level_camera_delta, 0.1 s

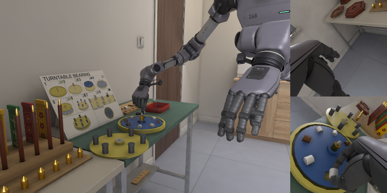R -10 302 1123, 0 100 0, -38 0 -92, 5, tips 14 32 124, 22 59 125, 5 45 63, -12 42 56, -28 39 52. L 213 156 450, 0 100 0, 79 0 61, 96, tips 15 12 123, 26 -105 124, 5 -106 125, -16 -106 122, -40 -102 103. Base. Camera 360, 0 19 98, 100 -1 0

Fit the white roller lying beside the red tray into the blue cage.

R500502500500501500495t503511497i499489497m500500500r500500500l500500500 L500500500 B500500500
